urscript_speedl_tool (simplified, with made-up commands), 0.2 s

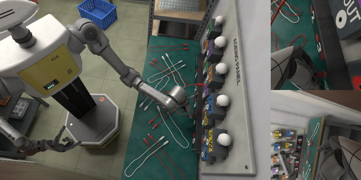R -380 941 186, 73 -23 65, 66 50 -56, 74, tips 9 -10 133, 17 112 134, 7 47 80, -10 43 71. L 312 973 305, 43 61 -67, -10 -70 -70, 0, tips 18 -39 123, 19 -60 124, 7 -48 68, -11 -46 60. Base. Camera 1868, -2 90 45, 100 2 0

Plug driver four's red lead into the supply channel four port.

right: speedl(in_tool([0.000, 0.000, 0.000, 0.00, 0.00, 0.00]), a=5)
right: rq_move(73)
right: set_thumb([0.000, 0.000, 0.000])
right: set_index([0.000, 0.000, 0.000])
right: set_middle([0.000, 0.000, 0.000])
right: set_ring([0.000, 0.000, 0.000])
left: speedl(in_tool([0.000, 0.000, 0.000, 0.00, 0.00, 0.00]), a=5)
left: rq_move(255)
left: set_thumb([0.010, -0.051, -0.040])
left: set_index([0.013, 0.040, -0.050])
left: set_middle([0.000, 0.000, 0.000])
left: set_ring([0.000, 0.000, 0.000])
set_base([0.000, 0.000, 0.00])
